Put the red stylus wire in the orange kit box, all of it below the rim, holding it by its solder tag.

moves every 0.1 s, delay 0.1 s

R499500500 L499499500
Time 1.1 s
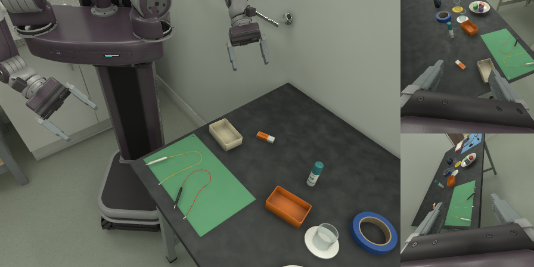C547 R423643388580542456441538429094e372553434 L539648458519560422402513486094e515545498

L496501494500501501500
L490504483501503503495
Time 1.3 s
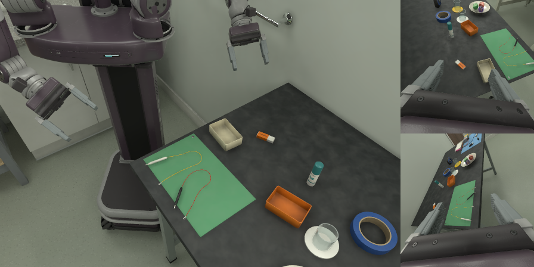C547 R423643388580542456441538429094e372553434 L539648458519560422402513486094e515545498

L484507471502506506500
L479510462503508509493
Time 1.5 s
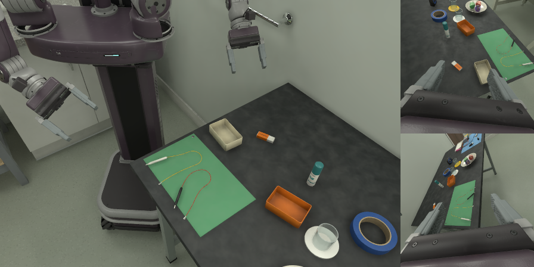C547 R423643388580542456441538429094e373553434 L536649453514562422401509490089e516545495

L475512456504509510500
L473513453505509510493
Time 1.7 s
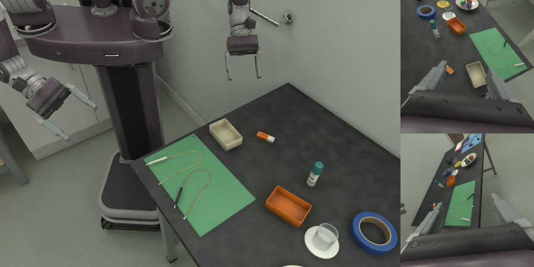C547 R423643388580542456441538429094e373553434 L531652444504564424400502496082e519546489

L473514453506510509500
L473514454506510508493
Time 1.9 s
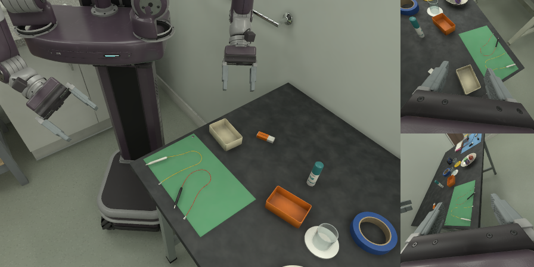C547 R423643388580542456441538429094e373553434 L526656434493568427400494504075e522547479

R499499500 L474514454506509507500
L474514454507508506493
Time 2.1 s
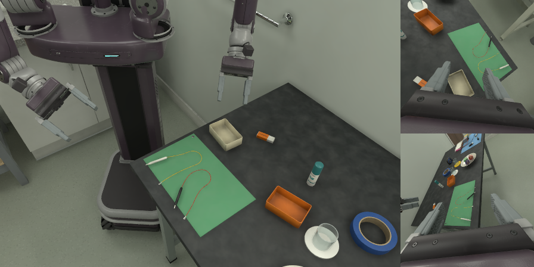C547 R423643388580542456441538429094e372553434 L520659423484571431401488511068e523548467

L474514454507508505500
L475515454507508503493
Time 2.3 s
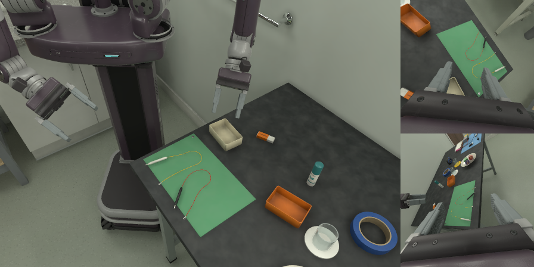C547 R423643388580542456441538429094e373553434 L514663413476574437403482516061e523550455

L476515454507507501500
L476515454506507500493
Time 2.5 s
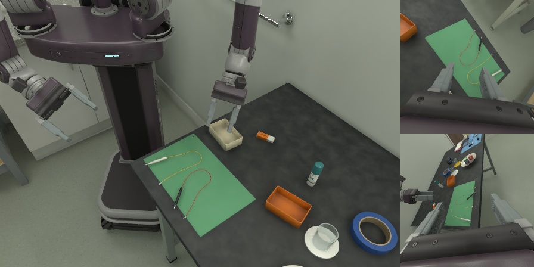C547 R423643388580542456441538429094e373553434 L509666403471577443404479521054e520552443

L477516455505507499500
L478517456505507498493
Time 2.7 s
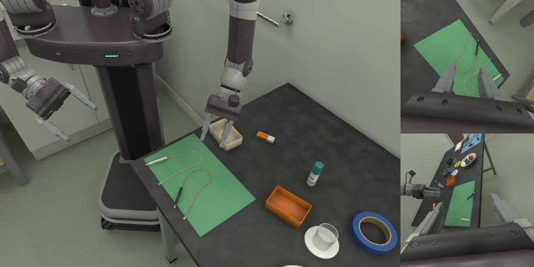C547 R423643388580542456441538429094e373553434 L504670393468580449406478525047e515555432

L478517455505507496500
L478518455504506494496
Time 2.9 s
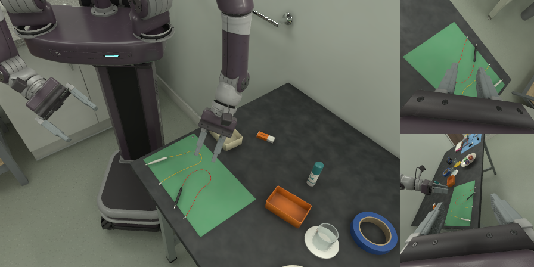C547 R423643388580542456441538429094e373553434 L499675383466582455407479530040e510558422

L479519456503506493500
L479521456503507492500
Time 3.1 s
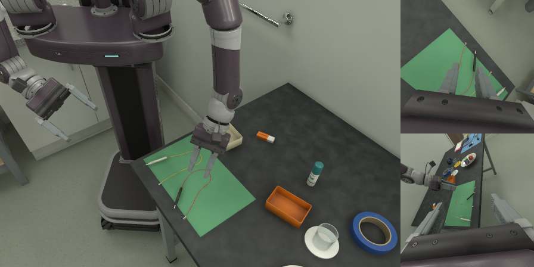C547 R423643387580542456441538429094e373553434 L495679373468586459408482534036e504561414

L481522458502507490500
L484523461501507489500
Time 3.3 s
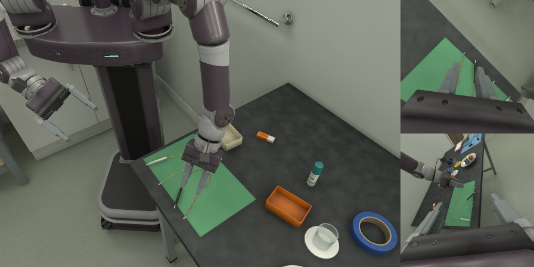C547 R423643388580542456441538429094e373553434 L490685363471589464409486539036e498566407

L488521470501506490500
L492517480500505491500
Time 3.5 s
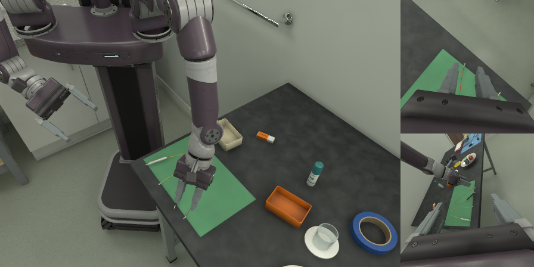C547 R423643387580542456441538429094e373553434 L487690355476591466410493544036e491572401

L496511489499504493500
hold
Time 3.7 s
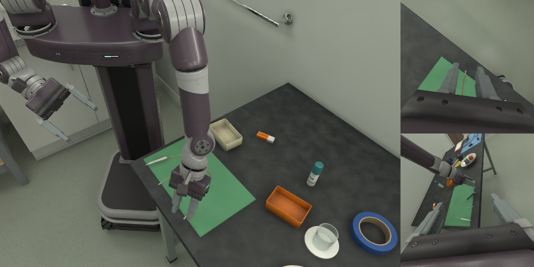C547 R423643387580542456441538429094e373552434 L485694352481593468412498547036e488576398

hold
hold
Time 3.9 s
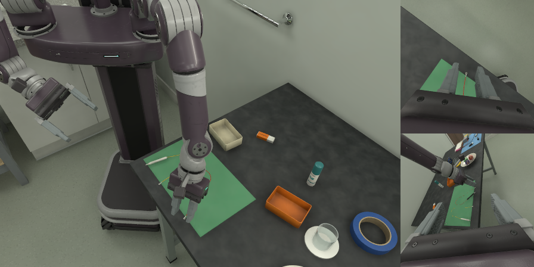C547 R423643388580542456441538429094e373552434 L485695351482593467412500548036e487577398

hold
hold
hold
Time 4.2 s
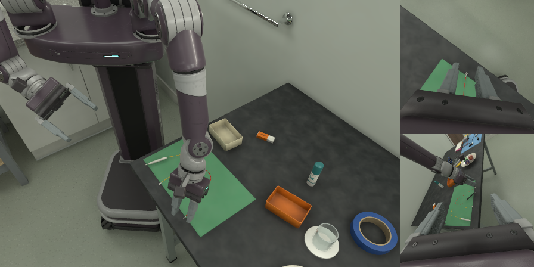C547 R423643388580542456441538429094e373553434 L485695351482593467412500548036e487577398

L499499502
hold
hold
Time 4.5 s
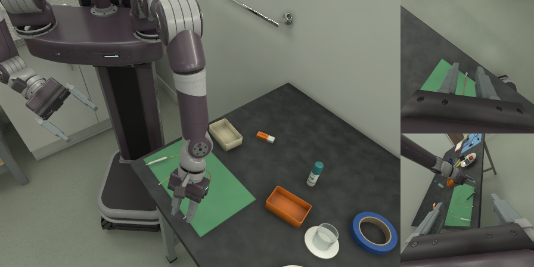C547 R423643388580542456441538429094e373553434 L485695351482593467412500548036e487577398

L500500501500500500485
L499506504
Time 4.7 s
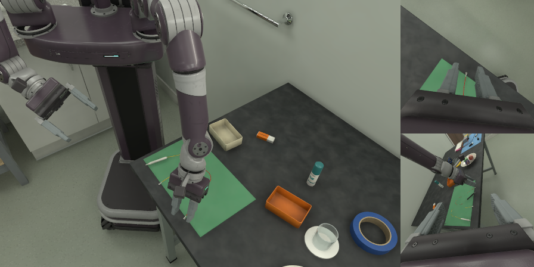C547 R423643388580542456441538429094e373553434 L485695351482593467412500548036e487577398

L499513506500500500483
L499516505
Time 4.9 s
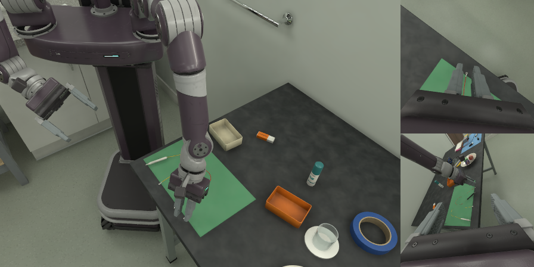C547 R423643388580542456441538429094e373553434 L485696352482593467412500548021e487578398

L499515503
L500511501
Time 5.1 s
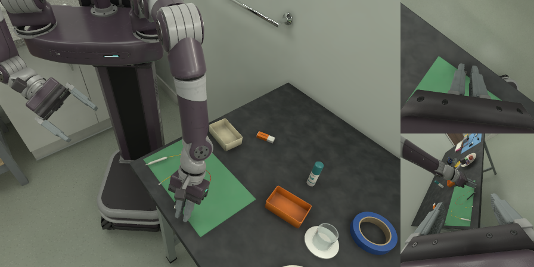C547 R423643388580542456441538429094e373553434 L485700353482593467412499548014e487582397

L500508502
hold
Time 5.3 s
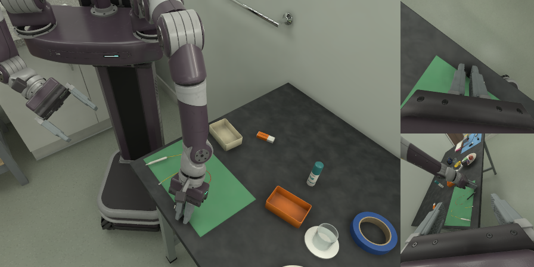C547 R423643388580542456441538429094e373553434 L485703353482593467412499548013e487584397

L500504501
hold
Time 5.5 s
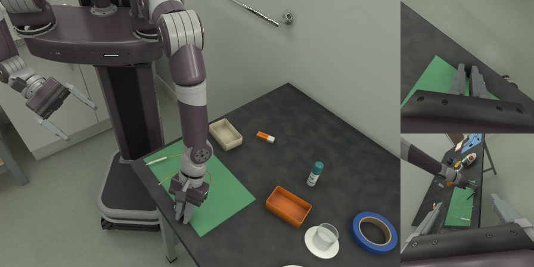C547 R422643388580542456441538429094e373553434 L485703353482593467412500548014e487585397

hold
L499502501
L499501501500500500486
